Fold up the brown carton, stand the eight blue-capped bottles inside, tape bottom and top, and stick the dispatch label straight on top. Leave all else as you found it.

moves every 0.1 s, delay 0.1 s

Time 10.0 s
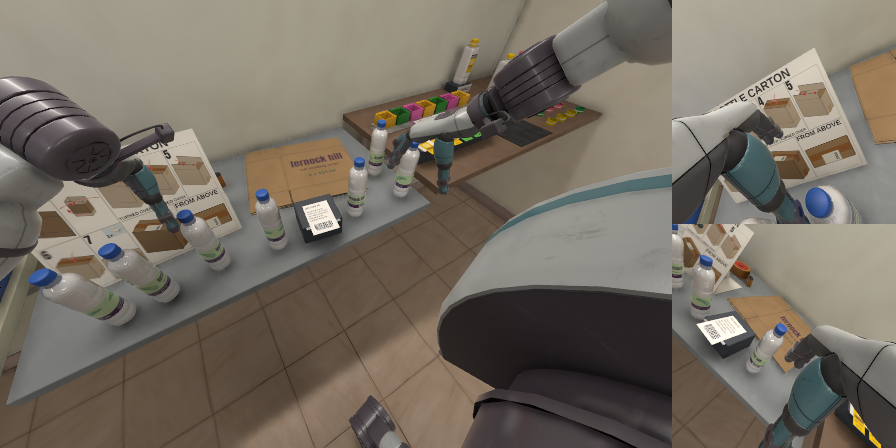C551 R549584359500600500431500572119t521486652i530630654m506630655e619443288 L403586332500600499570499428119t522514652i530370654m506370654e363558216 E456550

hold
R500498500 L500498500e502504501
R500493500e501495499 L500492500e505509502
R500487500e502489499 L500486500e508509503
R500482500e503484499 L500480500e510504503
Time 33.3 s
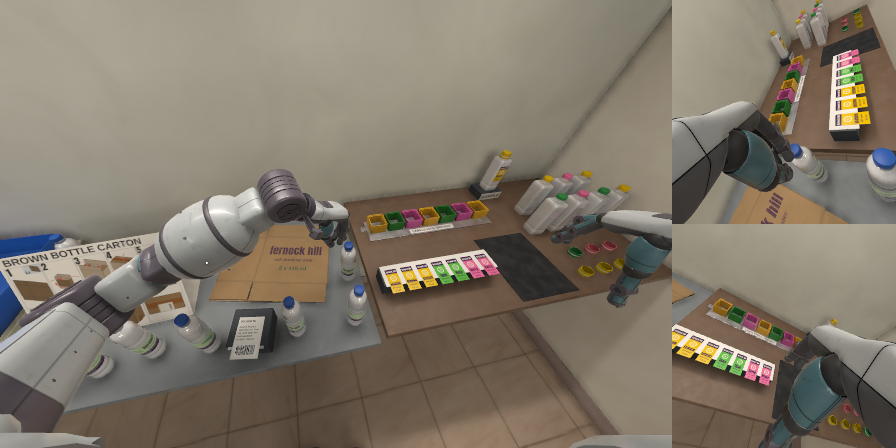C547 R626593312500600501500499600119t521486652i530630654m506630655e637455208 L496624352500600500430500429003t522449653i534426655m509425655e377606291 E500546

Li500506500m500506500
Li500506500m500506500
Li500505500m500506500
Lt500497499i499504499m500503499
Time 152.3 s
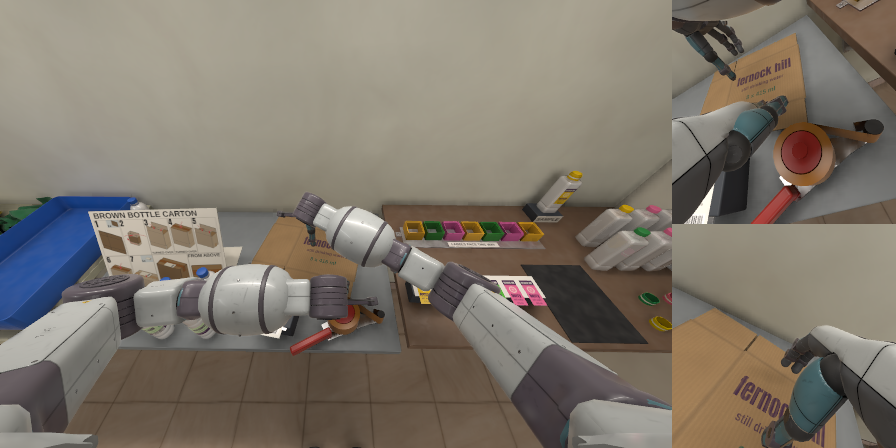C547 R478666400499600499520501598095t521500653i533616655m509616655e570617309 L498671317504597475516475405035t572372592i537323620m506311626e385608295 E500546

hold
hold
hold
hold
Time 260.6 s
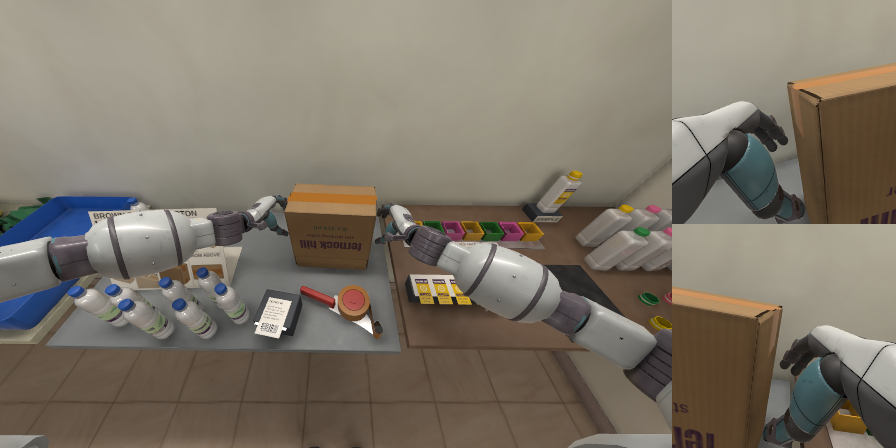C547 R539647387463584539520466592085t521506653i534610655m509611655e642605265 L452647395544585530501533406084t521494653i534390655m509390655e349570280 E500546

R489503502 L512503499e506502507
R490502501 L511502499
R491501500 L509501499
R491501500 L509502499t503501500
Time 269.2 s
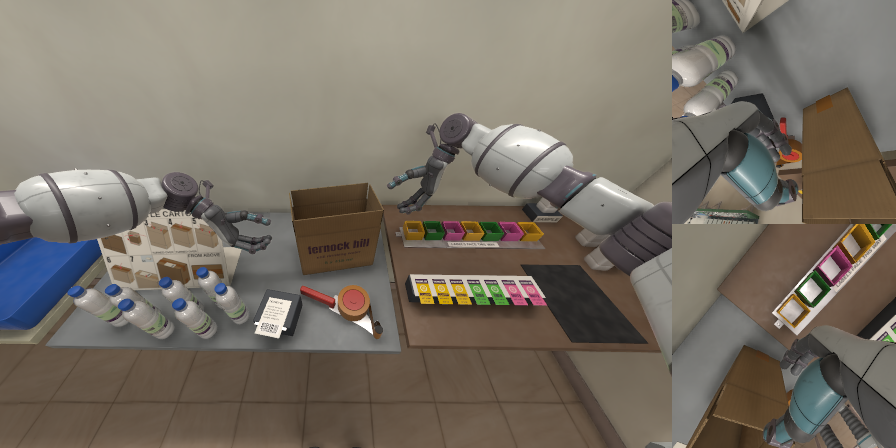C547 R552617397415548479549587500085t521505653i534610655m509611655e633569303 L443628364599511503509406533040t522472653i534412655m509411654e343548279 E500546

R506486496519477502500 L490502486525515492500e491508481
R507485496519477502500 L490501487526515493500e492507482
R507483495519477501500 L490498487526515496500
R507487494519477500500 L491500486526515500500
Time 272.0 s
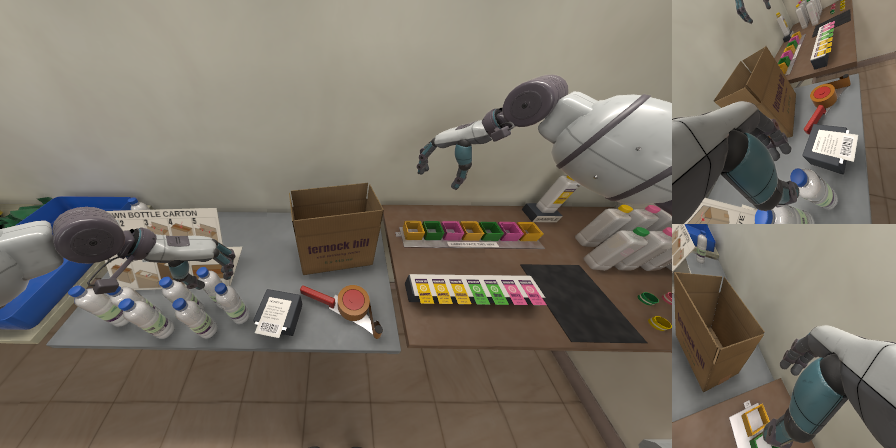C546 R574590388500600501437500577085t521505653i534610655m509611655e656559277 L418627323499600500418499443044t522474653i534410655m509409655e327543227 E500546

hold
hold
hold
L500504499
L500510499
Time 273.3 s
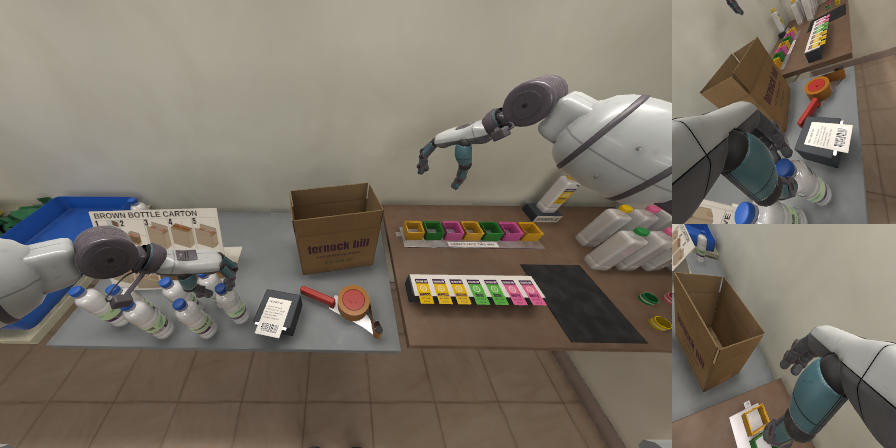C547 R574590388500600500437500577085t521505653i534610655m509611655e656559277 L418638322500600499417499444029t522467653i534418655m509417655e327545229 E500546

Lt499495500i500506500
Lt500495500i500506500
Lt501495499i499504499m500504499
L500501500t502484495i498509497m499510497
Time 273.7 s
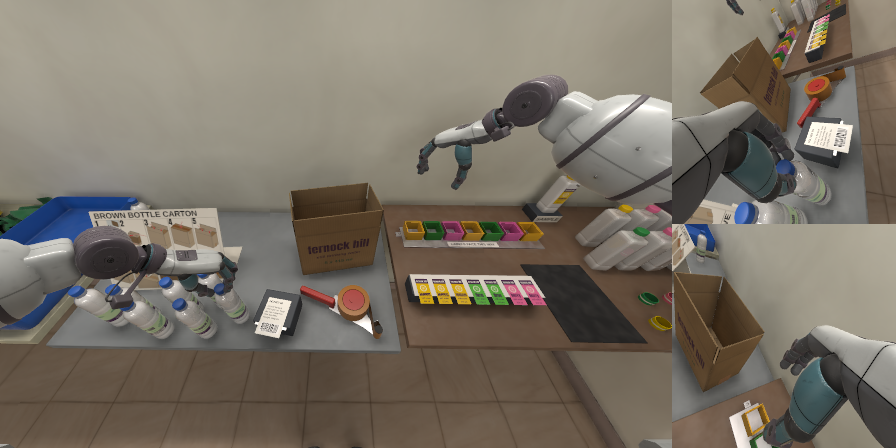C547 R574591388500600500437500577085t521505653i534610655m509611655e656559277 L418638322500600499417499444022t521463654i534423656m509418655e327545229 E500546

Lt503473490i498514494m499514494
Lt504471489i498515494m499514494
Lt503478492i498512496m500510496
Lt502481494i498510497m500509497
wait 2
L500498500
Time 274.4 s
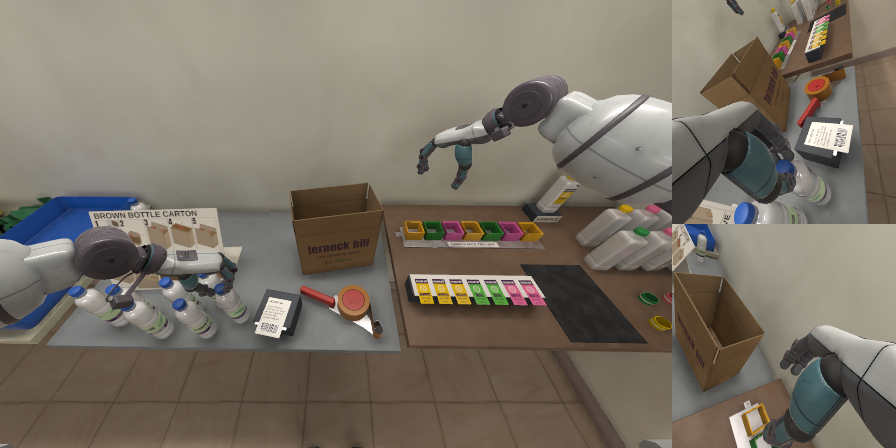C547 R574591388500600500437500577085t521505653i534610655m509611655e656559277 L418638322500600500417499444018t521461653i534425655m509421654e327545229 E500546

L500494500
L501487501t502479493i498511496m500510496
L503480503500499500500t503476492i497513495m499512495
L507470507t503474490i497514494m499513494
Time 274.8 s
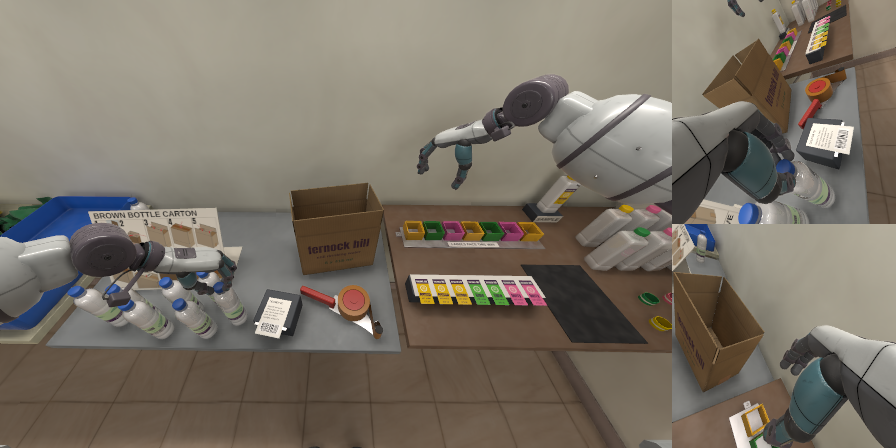C547 R574590387500600500437500577085t521505653i534610655m509611655e656559277 L419635322500600499418499443018t521461653i534425655m509421655e327544228 E500546

L511464512500499500500t503472490i497515495m499514494
L516460518500498501500
L520459523500498501500
L523458526501498501500e504497531
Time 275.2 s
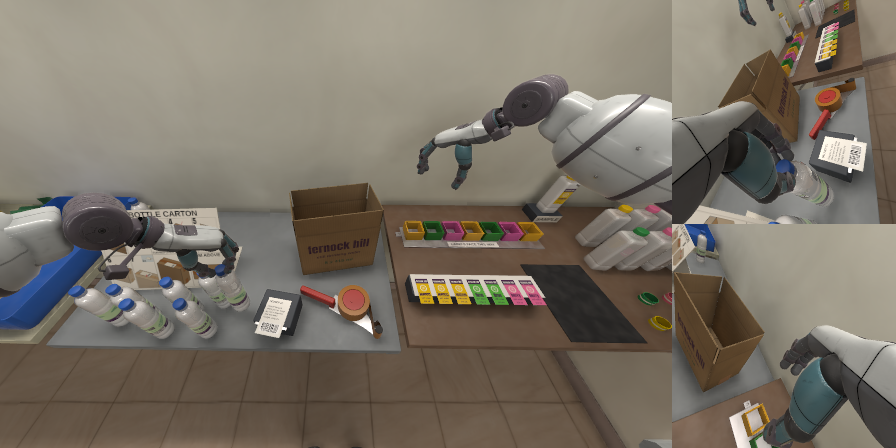C546 R574590388500600500437500577085t521505653i534610655m509611655e656559277 L424620329499600499419499441018t521461653i534425655m509421654e328544232 E500546

L523458526501497500500e506494533
L523456526501497500500
L523456525500498501500
L523458525500498501500
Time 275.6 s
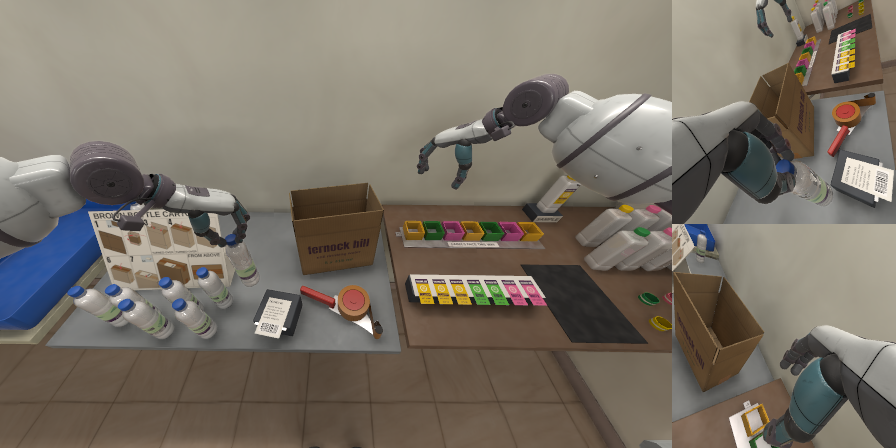C547 R574590388500600500437500577085t521505653i534610655m509611655e656558277 L433602340498600500421499438018t521461653i534425655m509421654e330542245 E500546

L523457526501497500500
L523457526501497500500e513487536
L522457525501498501500e515486537
L522457524501498501500e516485536
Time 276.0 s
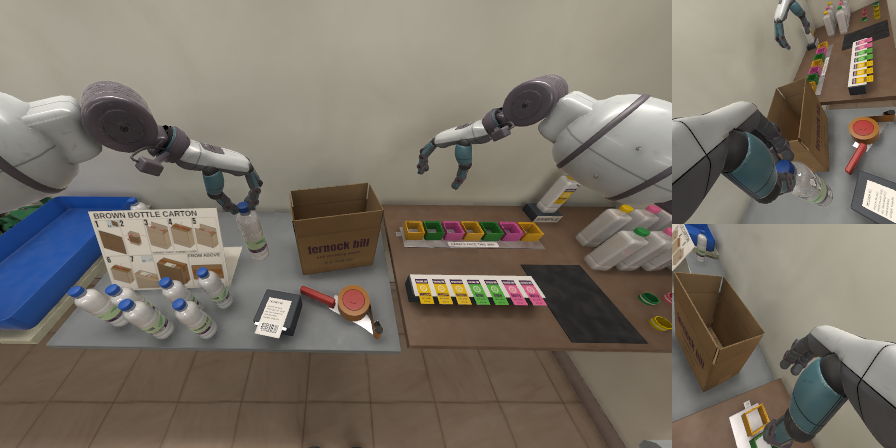C547 R574590388500600500437500577085t521505653i534610655m509611655e656559277 L443585351498600500424498435018t521461653i534425655m509421654e335539262 E500546

L523458525501497501500e517484535
L523457525e520482535
L523458525501498501500e520483533
L524464527500497500500e523483534
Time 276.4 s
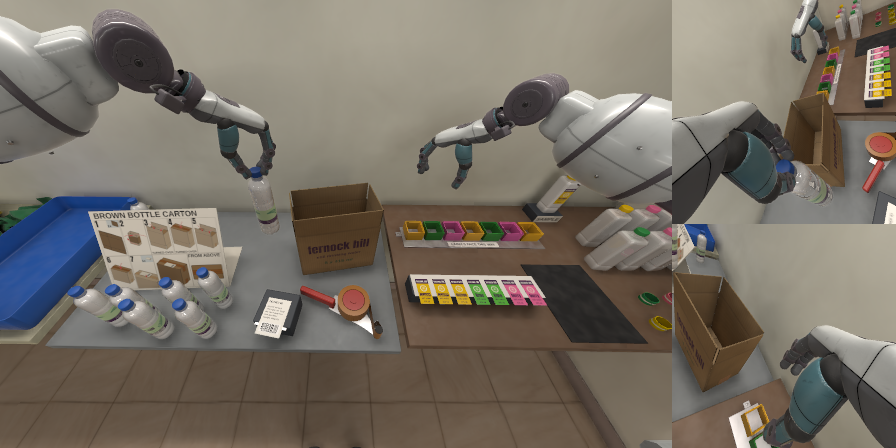C547 R574590388500600501437500577085t521505653i534610655m509611655e656558277 L452567362496600501426498433018t521461653i534425655m509421654e343532277 E500546

L526470530501497500500e525484534
L529480533501498501500e529486536
L531488536501498501500e531489536
L531495535501498501500e531492533
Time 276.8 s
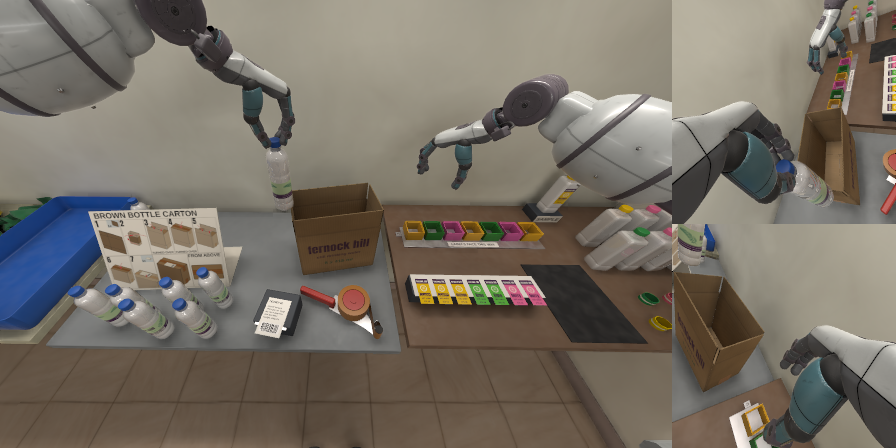C547 R574590388500600500437500577085t521505653i534610655m509611655e656559277 L464556376496600501428497430018t521461653i534425655m509421654e354525293 E500546

L529498532501498501500e529494529
L521498523502498500500e521496520
L513499514e513498512
L505498506
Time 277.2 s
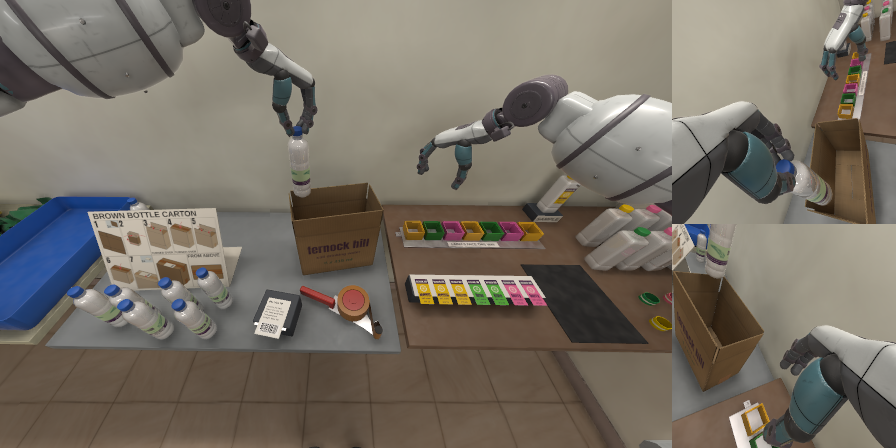C547 R574591387500600500437500577085t521505653i534610655m509611655e655558277 L475556388495600501430497428018t521461653i534425655m509421654e366522305 E500546

hold
hold
hold
L501500502500501500500
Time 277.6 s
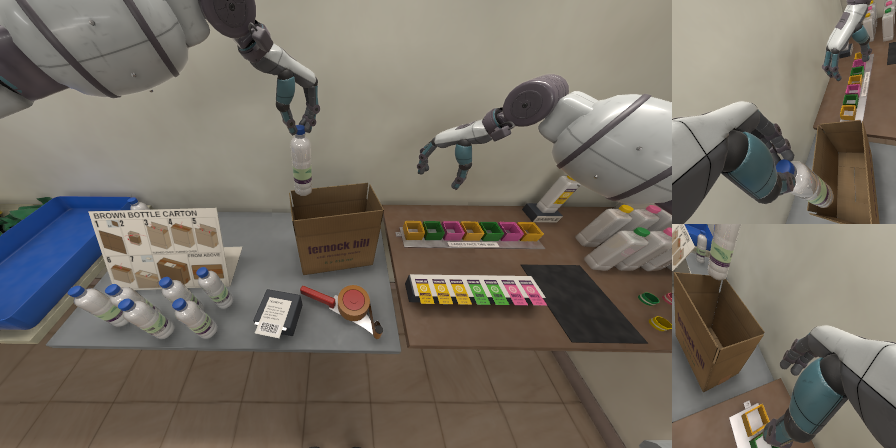C547 R574590387500600500437500577085t521505653i534610655m509611655e656559277 L476556389495600502430498428018t521461653i534425655m509421654e368522307 E500546

L501502505500502500500
L501510506500502501500
L500519506500503501500
L500530503
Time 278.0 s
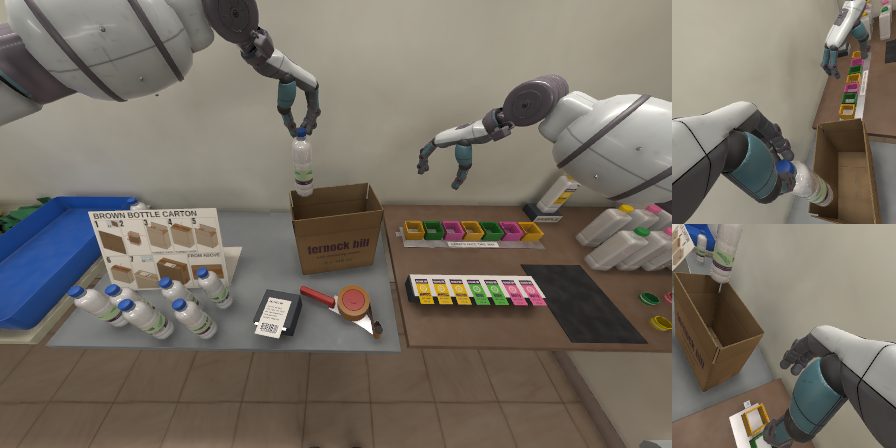C547 R574590387500600500437500577085t521505653i534610655m509611655e656559277 L476560391495600502429497430018t521461653i534425655m509421654e368523307 E500546

L500538501501501501500e497515500
L501542499502500502500e497514499
L501543499502500502500e498515500
L501543499501500502500e499516500
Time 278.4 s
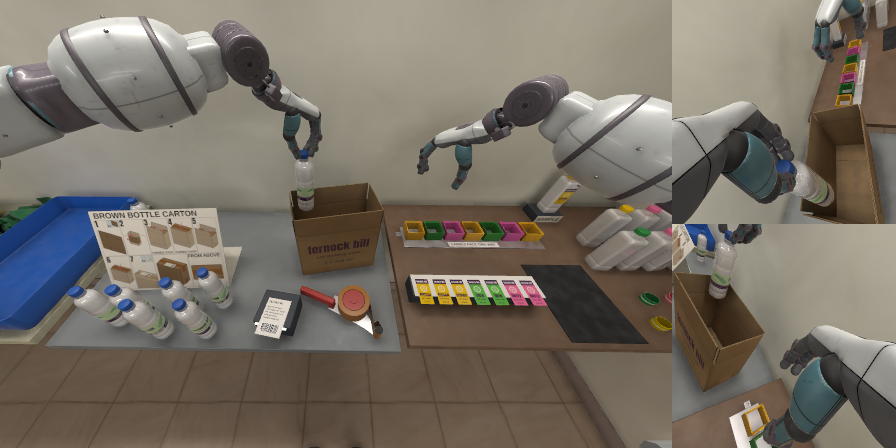C547 R574590387500600500437500577085t521505653i534610655m509611655e656559277 L476577392493600503428497431018t521461653i534425655m509421654e368530308 E500546

L500546499501500502500e500519501
L500546500e499519500
L499548499e500520500
L499548499e500521500
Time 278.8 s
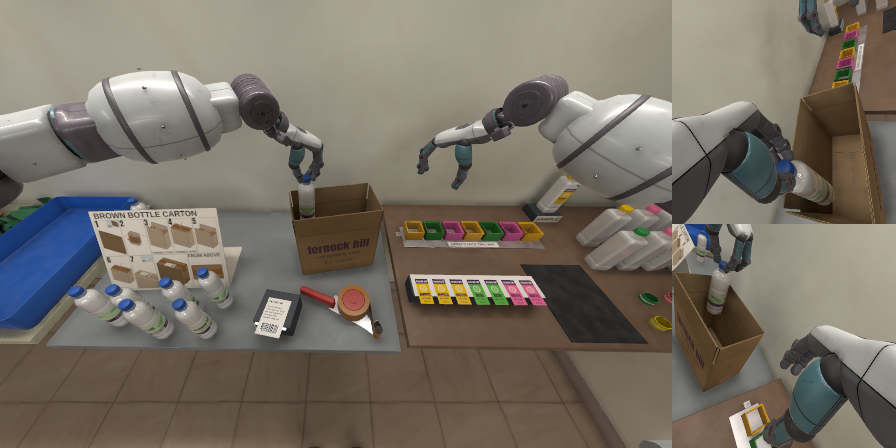C547 R574591387500600500437500577085t521505653i534610655m509611655e656559277 L476598392491599504428496431018t521461653i534425655m509421654e367538308 E500546

L500546500e501521500
L500548499e502522501
L500547499e503521501
L500542499e503519501
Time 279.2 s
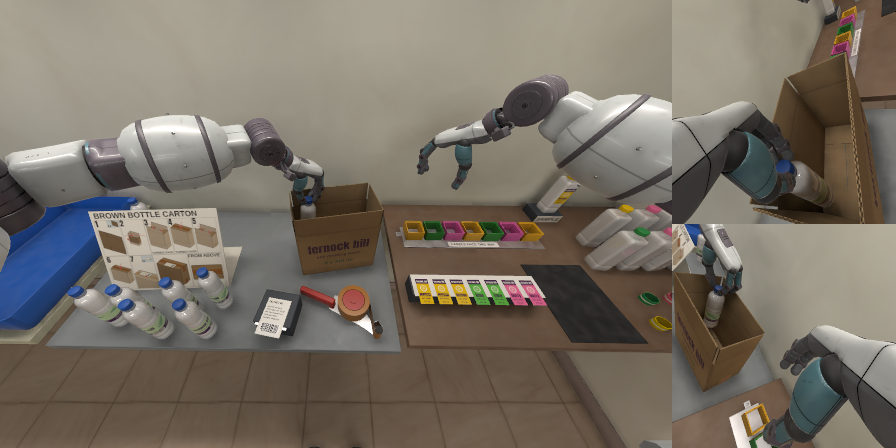C547 R574590387500600500437500577085t521505653i534610655m509611655e656558277 L475619392491599504428496431018t521461653i534425655m509421655e368548308 E500546

L500535499e504517500
R500500499 L500526499e503513500
L500519500t503479494i498512496m500510496e503508501
L500514499t501493498i499504499m500504499
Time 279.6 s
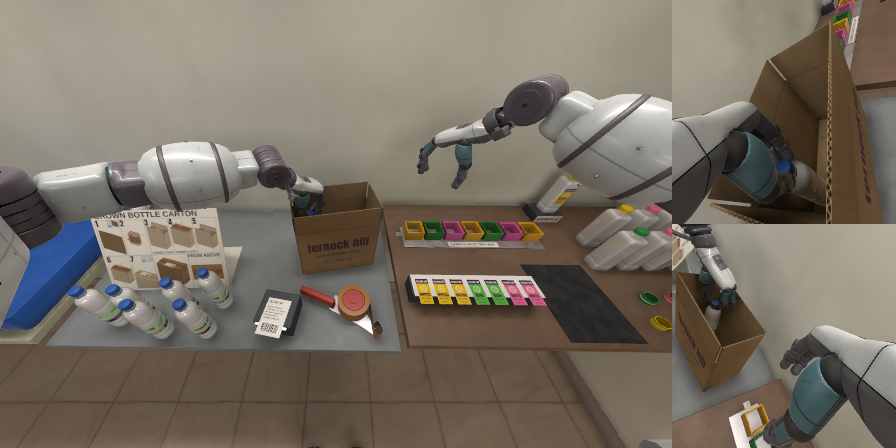C547 R574590388500600501437500577085t521505653i534610655m509611655e656558277 L476634392491599504428496431018t521461653i534425655m509421655e369555308 E500546

L500507500t500501500i500499500m500499500
L499504500
Li500499500m500499500
Lt500500499i500499500m500499500
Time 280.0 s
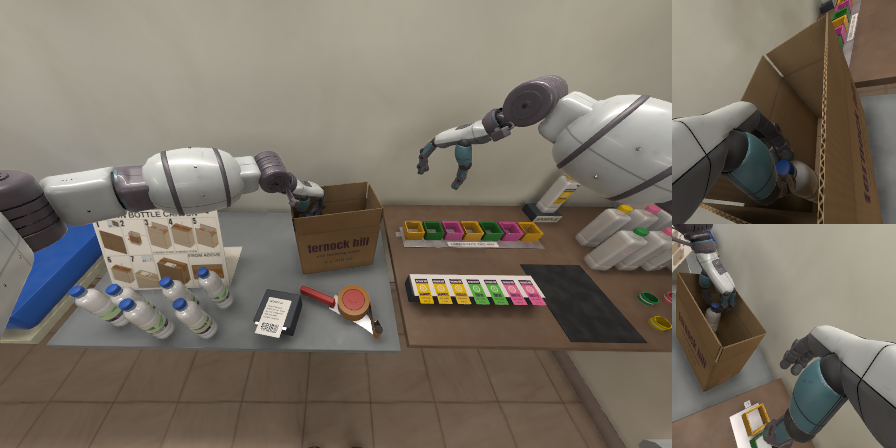C546 R574591388500600500437500577085t521505653i534610655m509611655e656559278 L476637392491599505428497431021t521463653i534423655m509420655e369557309 E500546

Lt500502500i500497500m500496500
Lt500506500i500490500m500492500
Lt501509501m500490500
Lt500505501m500491500
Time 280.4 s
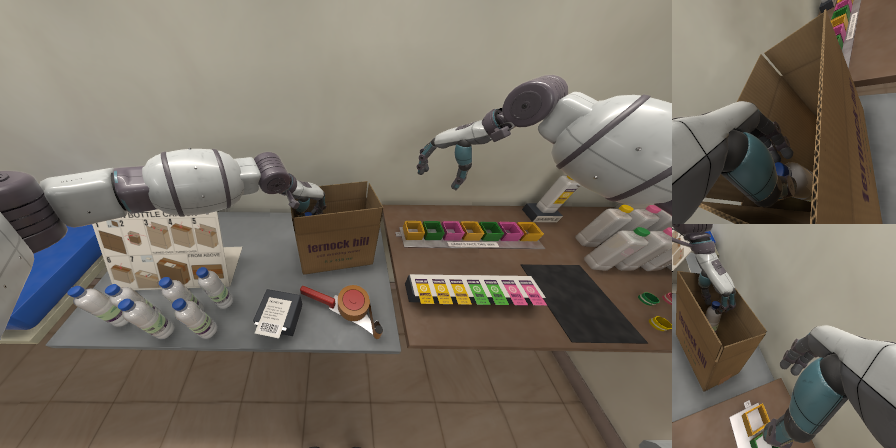C547 R574591387500600500437500577085t521505653i534610655m509611655e656559277 L475637392491599505428496431031t521467653i534417655m509414655e369557309 E500546

Lt500502500
hold
Lm500499500
Lm500501500
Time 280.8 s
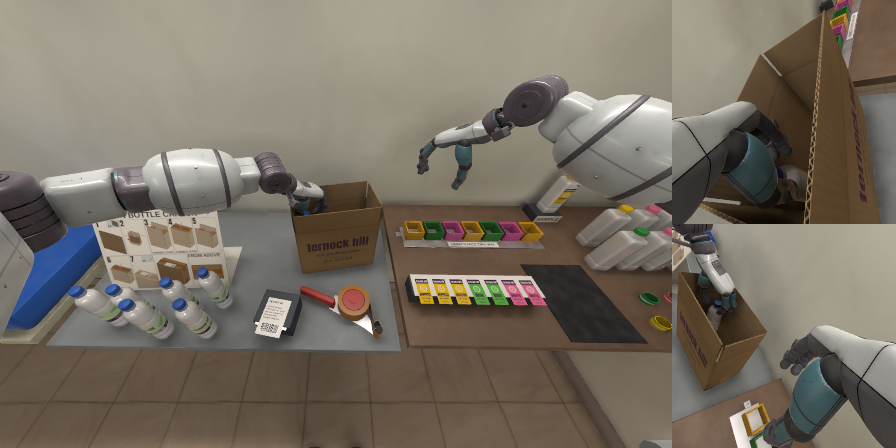C547 R574590387500600500437500577085t521505653i534610655m509611655e656559277 L475637392491599504428496431040t521471653i534413655m509408655e369557309 E500546

L500499500
L500496500m500502500
L500492500
L500484500m499502500
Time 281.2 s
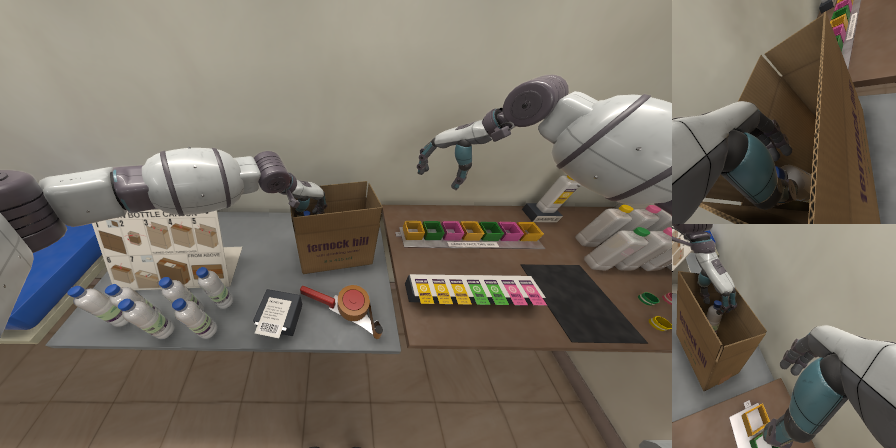C547 R574591387500600500437500577085t521505653i534610655m509611655e656559277 L475636392490599504428496431039t521471653i534413655m509410654e369557309 E500546

L500476500
L501466501
L501458500e498479501
L502451500e498475501
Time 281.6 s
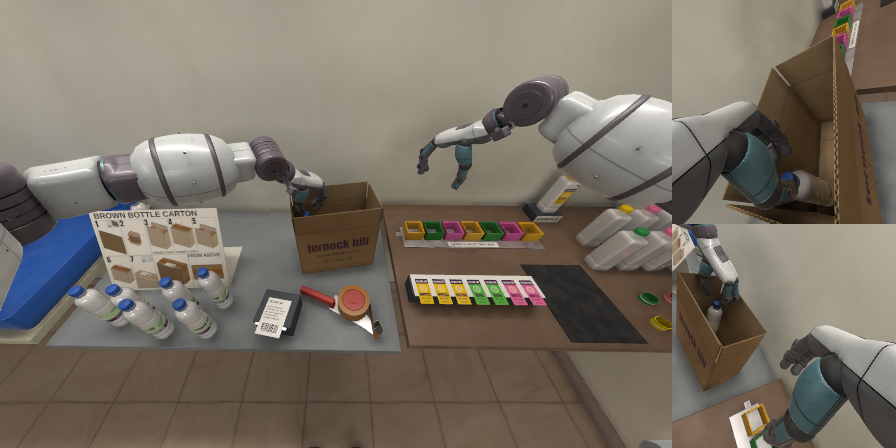C547 R574590387500600500437500577085t521505653i534610655m509611655e656559277 L476625392491599505428496431038t521471653i534413655m508412654e368553308 E500546

L501450498e498476500
L495457495m501500500e494480495
L488467490499501500500t500502500i500498500m501498500
L477483483499502499500t500503500i500497500
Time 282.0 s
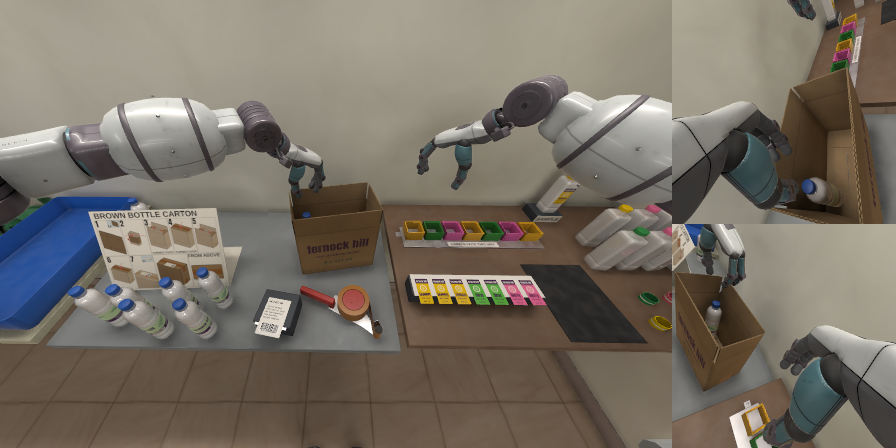C547 R574591388500600500437500577085t521505653i534610655m509611655e656559277 L474605390490599505428496431038t521471653i534413655m509412654e366543308 E500546

L467500476499502499500t500503500
L459510472499502499500
L457513471499502498500e466504460
L457515470498502498500e468503458
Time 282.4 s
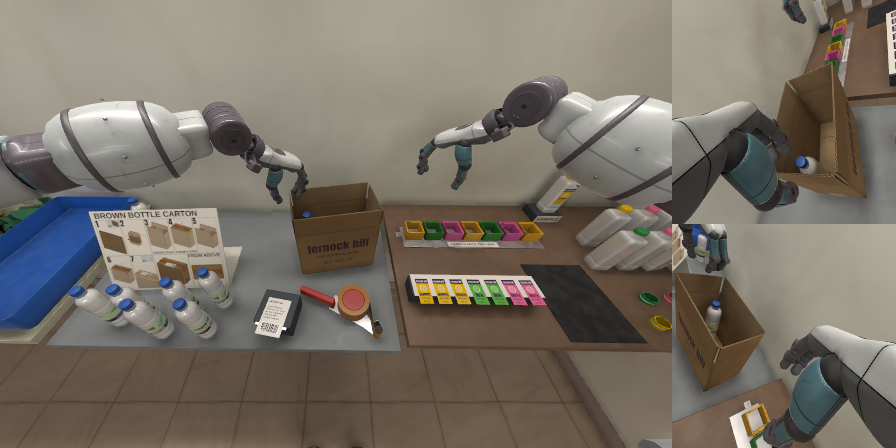C547 R574591388500600500437500577085t521505653i534610655m509611655e656559277 L460605380492600504425497434044t521474653i534410655m509410654e355543296 E500546

L458515469498503499500e470504456
L458515470499503499500e473503455
L457517470498502499500
L456517469498502498500
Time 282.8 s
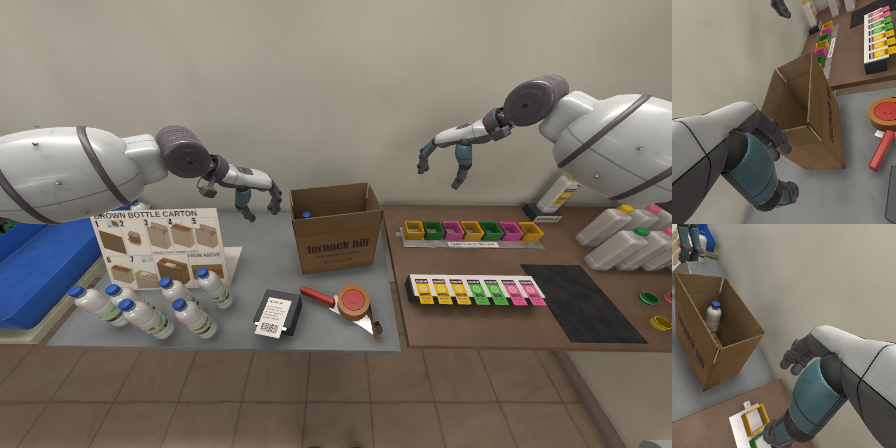C547 R574590387500600500437500577085t521505653i534610655m509611655e656558277 L442612366494600503423498436044t521474653i534410655m509410654e342544276 E500546

L457514470498503498500
L457515470
L457516470499502499500
L457516470498503499500
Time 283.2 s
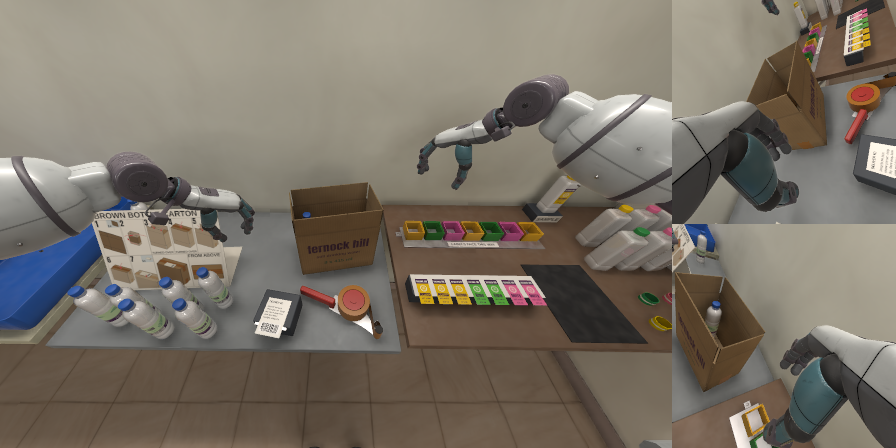C547 R574590387500600500437500577085t521505653i534610655m509611655e656559277 L423618353497600502421499439044t521474653i534410655m509410654e333545255 E500546

L458516470498503499500
L461515473499502499500
L465513476499502499500
L474509482498501499500
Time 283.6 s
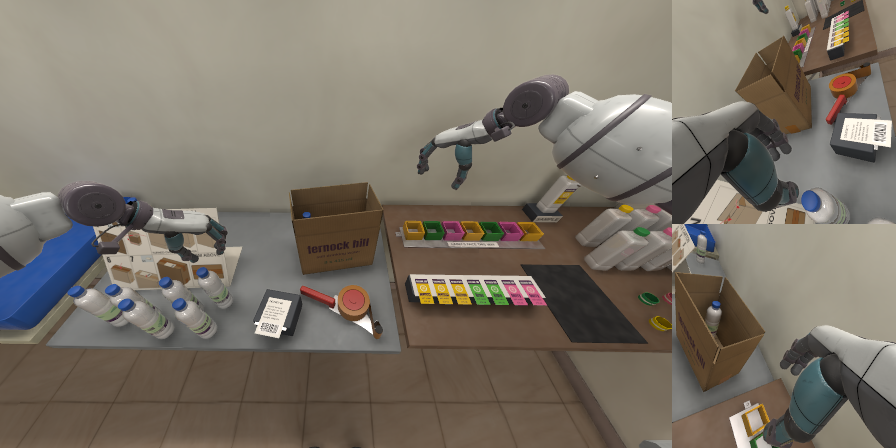C547 R574590387500600500437500577085t521505653i534610655m509611655e656559277 L406625340499600501418500442044t521474653i534410655m509410654e328544235 E500546

L483506488
L492503495499501500500
hold
hold
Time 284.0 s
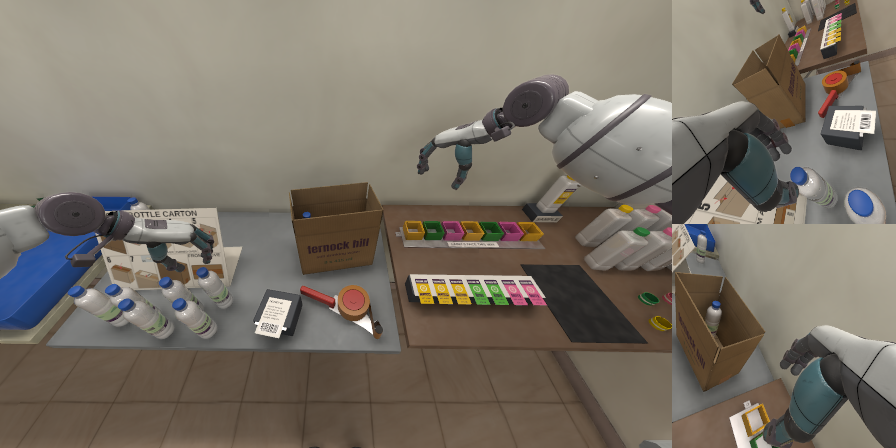C547 R574590387500600500437500577085t521505653i534610655m509611655e656559277 L399627336500600500418500443044t521474653i534410655m509410654e327543227 E500546

hold
L500504499
L501510498
L501516498
